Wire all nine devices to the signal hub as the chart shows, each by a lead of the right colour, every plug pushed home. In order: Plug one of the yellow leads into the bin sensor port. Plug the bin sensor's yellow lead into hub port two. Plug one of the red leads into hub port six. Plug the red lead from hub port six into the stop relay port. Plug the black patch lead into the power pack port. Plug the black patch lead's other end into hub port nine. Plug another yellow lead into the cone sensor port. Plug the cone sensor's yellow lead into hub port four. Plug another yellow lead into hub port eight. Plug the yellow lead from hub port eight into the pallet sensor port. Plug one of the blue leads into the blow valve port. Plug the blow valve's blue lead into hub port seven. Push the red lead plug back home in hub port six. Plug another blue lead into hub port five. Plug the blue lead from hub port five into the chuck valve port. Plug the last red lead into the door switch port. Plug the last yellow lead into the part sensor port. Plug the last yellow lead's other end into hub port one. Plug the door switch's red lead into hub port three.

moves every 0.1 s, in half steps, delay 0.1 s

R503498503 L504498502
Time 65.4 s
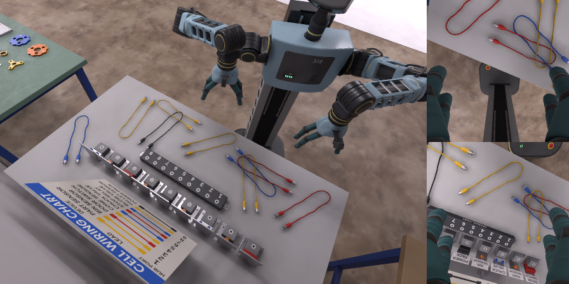C557 R519649396500600500599500486112t519434631i519566631m481566631r481434631e485620459 L600658354500600500401500513112t519566631i519434631m481434631r481566631e669615385

R503494503 L504494502
R503482503e501482498 L503482503e498484499
R502464501e501462498 L501464503e498466499
R502444501e501446498 L501446503e498448499
R504432502e503436497 L503432503e496440500
R503432503e503436497 L504432502e497440501
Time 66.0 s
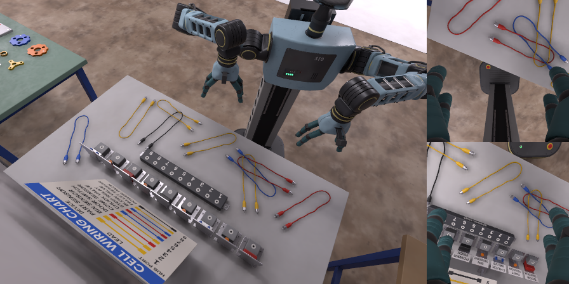C557 R519645396500600500599500486112t519434631i519566631m481566631r481434631e485616459 L600653354500600500401500513112t519566631i519434631m481434631r481566631e669611386

R503434503e503438499 L504434502e497442501
R503442503e501442498 L502442501e498444499
R502444501e501444498 L501446503e498444499
R502454501e498448499 L501454503e501448498
R502468501e498462499 L503468503e501462498
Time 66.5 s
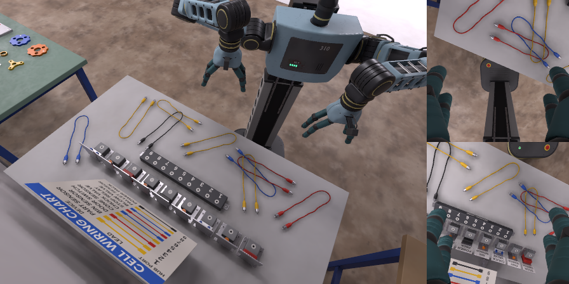C557 R519632396500600500599500486112t519434631i519566631m481566631r481434631e485604459 L600640354500600500401500513112t519566631i519434631m481434631r481566631e668599386

hold
hold
hold
hold
B500499499
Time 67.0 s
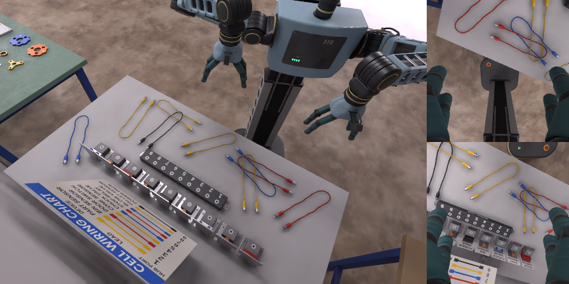C557 R519628396500600500599500486112t519434631i519566631m481566631r481434631e485599459 L600637354500600500401500513112t519566631i519434631m481434631r481566631e669594386

B502494496
R503498503 B504486491
B507477485
L491500501 B509469479
B511461474
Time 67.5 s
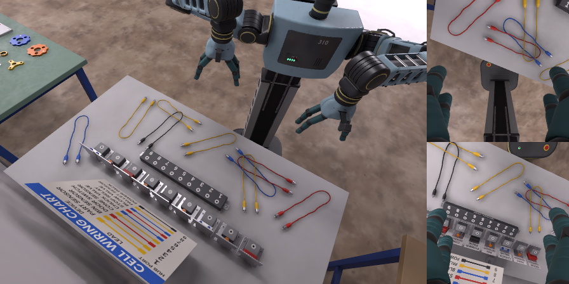C557 R511628398500600500599500483112t519434631i519566631m481566631r481434631e479599462 L590637353500600500401500517112t519566631i519434631m481434631r481566631e661594383

B512454469
B514449466
B515445463
B516441460
B516439459
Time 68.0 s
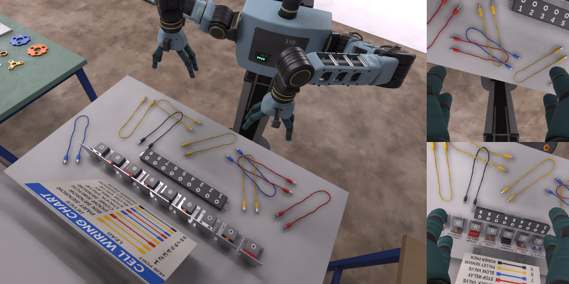C557 R474628408500600500596500471112t519434631i519566631m481566631r481434631e453599474 L547637354500600500404500529112t519566631i519434631m481434631r481566631e624594375

B516438459
B516439459
B516441461
B515445463
B513450466
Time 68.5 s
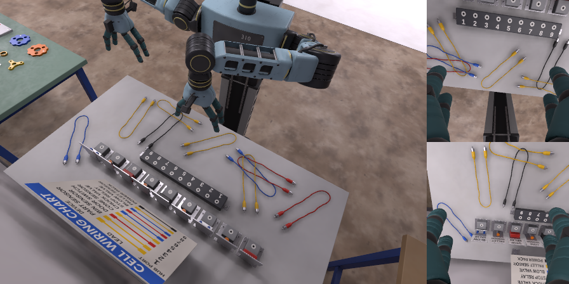C557 R431628427501600500590500457112t519434631i519566631m481566631r481434631e421599496 L495637362500600500410500543112t519566631i519434631m481434631r481566631e575594371

B512456470
B511462475
B509470480
B506479486
B503487491
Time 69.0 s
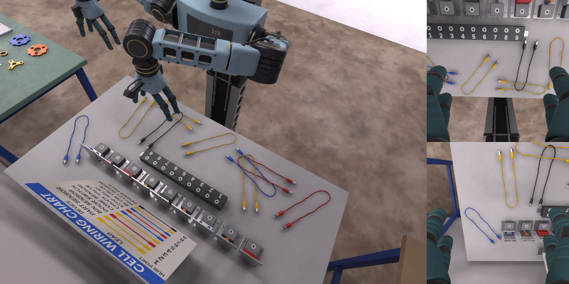C557 R406628442501600500586499448112t519434631i519566631m481566631r481434631e401599513 L463637372500600500414501552112t519566631i519434631m481434631r481566631e542594373

hold
hold
hold
hold
hold
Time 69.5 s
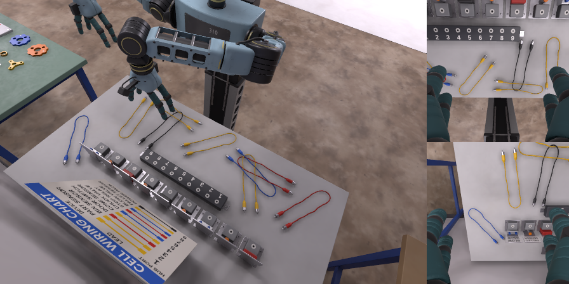C557 R405628444500600500585500447112t519434631i519566631m481566631r481434631e399599515 L462636373500600500415500552112t519566631i519434631m481434631r481566631e537594374

hold
hold
hold
hold
hold
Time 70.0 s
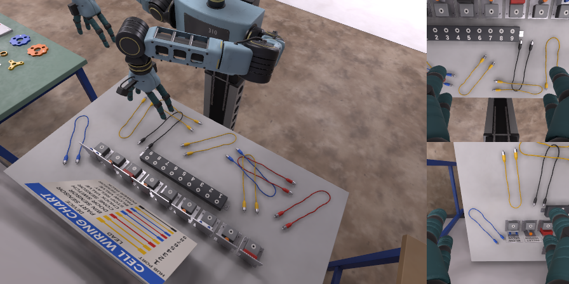C557 R404628444500600500585500447112t519434631i519566631m481566631r481434631e399599516 L461637373500600500415500552112t519566631i519434631m481434631r481566631e537594374

hold
hold
hold
hold
hold
hold
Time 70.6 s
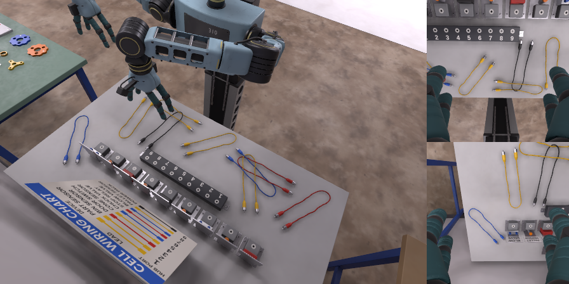C557 R404628444500600500585500447112t519434631i519566631m481566631r481434631e399599516 L461637373500600500415500552112t519566631i519434631m481434631r481566631e537594374

hold
hold
hold
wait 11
L507510505t500492500i500508500m500508500r500492500
L507524509503498503500t500488500i500512500m500512500r500488500
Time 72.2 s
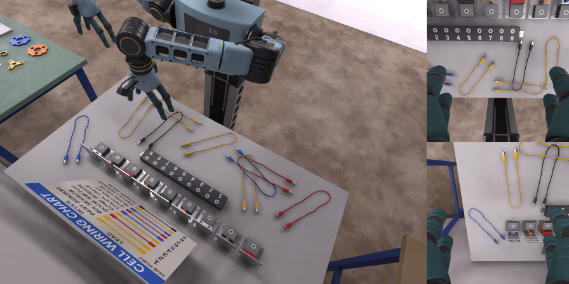C557 R404628444500600500585500447112t519434631i519566631m481566631r481434631e399599516 L461637373500600500415500552112t519566631i519434631m481434631r481566631e537594374

L506554518513490510500t500488500i500512500m500512500r500488500
L501582522525480517500t500489500i500511500m500511500r500489500
L499598523538468523500t500489500i500511500m500511500r500489500
L497600523547460527500t500489495i500511497m500511497r500489497
L496592520553454524500t500489488i500511491m500511491r500489491
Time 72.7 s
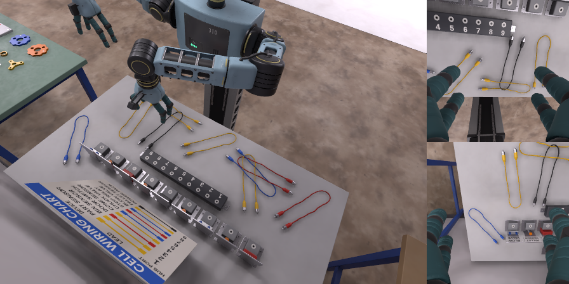C557 R404628444500600500585500447112t519434631i519566631m481566631r481434631e399599516 L460650377491599513410486541079t519547631i519451631m481451631r481549631e541600369

L499584519556450521500t500484482i500514485m500514485r500486485
L499574517557448520500t500486485i500515483m500515483r500485483
L499566517558448516500t500489489i500513486m500513486r500487486
L502560516557446513500t500491494i500509490m500509490r500490490
L504556517558446512500t500493496i500509494m500509494r500491494
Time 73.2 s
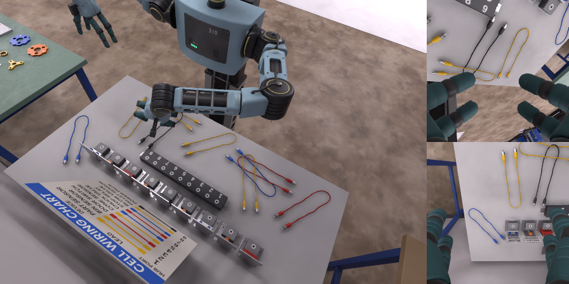C557 R404628444500600500585500447112t519434631i519566631m481566631r481434631e399599516 L459666381468585541406465500039t519527611i519471613m481471613r481529613e552616363

L506554518558446507500t500497499i500502498m500502498r500498498e557560498
L507550520557446504500t500498500i500503499m500503499r500497499
L507546520558444503500t500499500i500501499m500501499r500498499
L507544520556444502500t500497498i500504497m500504497r500494497
L509542521556444500500t500499499i500502499m500502499r500498499
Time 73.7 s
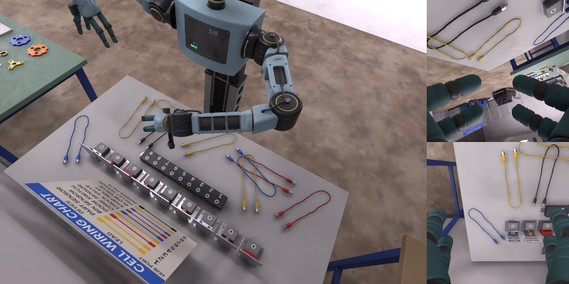C557 R404628444500600500585500447112t519434631i519566631m481566631r481434631e399600516 L459676385446564555417471452028t519521609i519477609m481477609r481523609e563628363

L510540522557446498500t500497499i500505498m500505498r500496498
L512536523556446495500t500501501i500501501m500501501r500501501
L511534524556446495500
L511532524555446493500
L511532526555444493500i500499501m500499501
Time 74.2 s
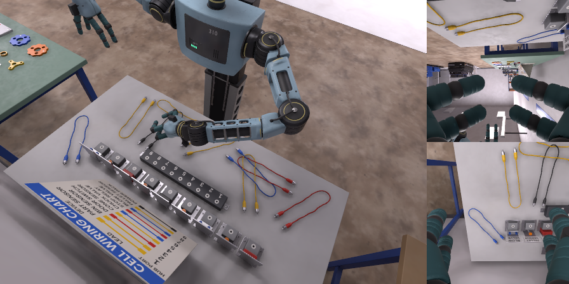C557 R404628444500600500585500447112t519434631i519566631m481566631r481434631e399600516 L460683389427544552442499418024t519520609i519480608m481480608r481520608e573638365

L511530526556444491500
L512530527554446490500
L513528525555446488500
L513526525554446486500
L512524527554446486500
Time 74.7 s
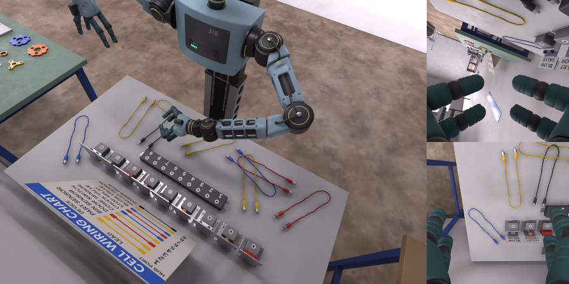C557 R404628444500600500585500447112t519434631i519566631m481566631r481434631e399600515 L461689394413533535477536409025t519521609i519479609m481479609r481521609e581643369

L512522527552446485500
L514522528553446483500
L512522527551446482500
L514522528552446481500
L515522526551446478500
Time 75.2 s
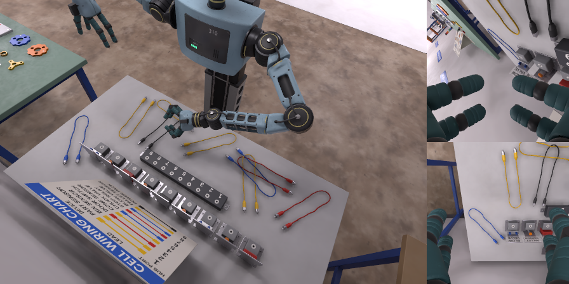C557 R404628444500600500585500447112t519434631i519566631m481566631r481434631e399599515 L463693398407535513515567427025t519521609i519479609m481479609r481521609e583646371

L515522526551446478500
L515522526549446475500
L515522526548446473500
L517522527547446472500
L518522525546446469500
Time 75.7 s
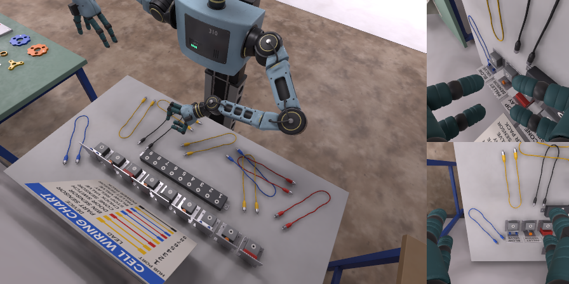C557 R404628444500600500585500447112t519434631i519566631m481566631r481434631e399599515 L466698403413549493548581467025t519521609i519479609m481479609r481521609e580652372

L520524526544446467500
L520524526545446465500
L521526526543448464500
L523526527542448461500
L525528528539450458500
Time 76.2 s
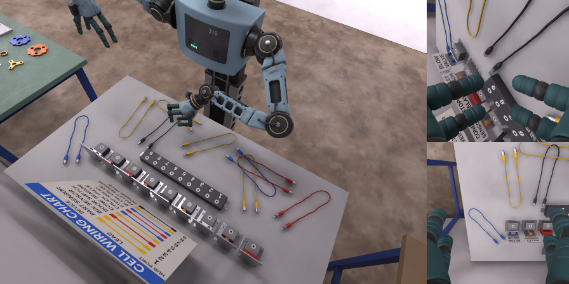C557 R404628444500600500585500447112t519434631i519566631m481566631r481434631e399599515 L470704407432571483570570514025t519521609i519479609m481479609r481521609e571659373

L527532529539450454500e435526514
L528536531538452451500e435524516
L532538533535454448500
L535542536534458445500
L539548540530462443500
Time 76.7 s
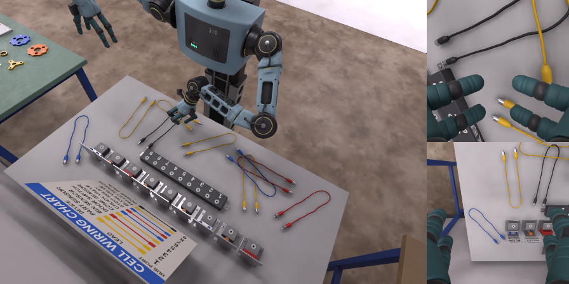C557 R404628444500600500585500447112t519434631i519566631m481566631r481434631e399599516 L476712413465593487576537554025t519521609i519479609m481479609r481521609e559664376

L542552544528466444500
L539550540521474455500
L532542533514484467500
L521530522508492482500
L512516512504496491500
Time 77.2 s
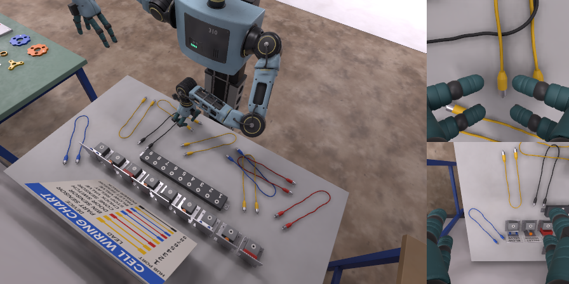C557 R404628444500600500585500447112t519434631i519566631m481566631r481434631e399599516 L483722421497600499570503572025t519521609i519479609m481479609r481521609e551671382

hold
hold
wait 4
L504498500
hold
hold
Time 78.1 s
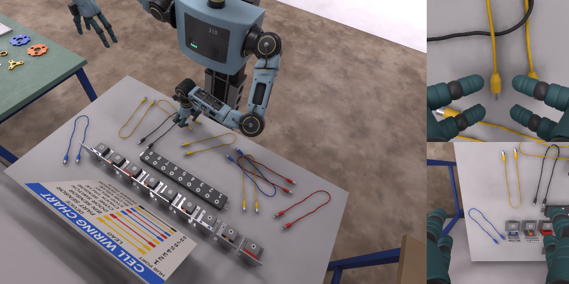C557 R404628444500600500585500447112t519434631i519566631m481566631r481434631e399599516 L484723422500600500569500572025t519521609i519479609m481479609r481521609e550672383

hold
L502500501
L501504503
L499508502
L499512502
L499512502
L499514502500498500500
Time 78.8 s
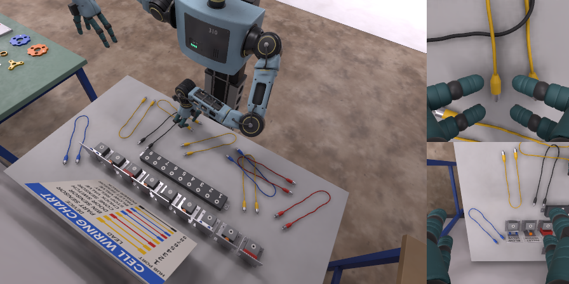C557 R404628444500600500585500447112t519434631i519566631m481566631r481434631e399599516 L484724422500600500569500572025t519521609i519479609m481479609r481521609e550672383

L499514502
L497514501500496500500
L499514502
L499514502
L499514502499498502500
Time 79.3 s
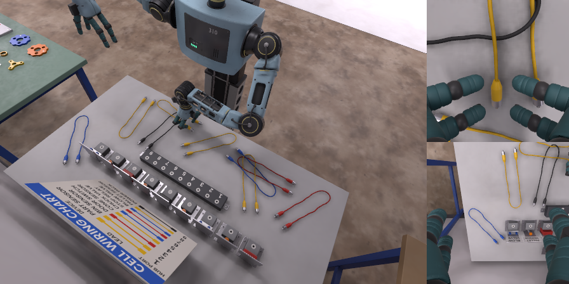C557 R404628444500600500585500447112t519434631i519566631m481566631r481434631e399599516 L483727422500600500568500574025t519521609i519479609m481479609r481521609e550673384

L499514502
L501514503
L501514503
L502514501
L500514500
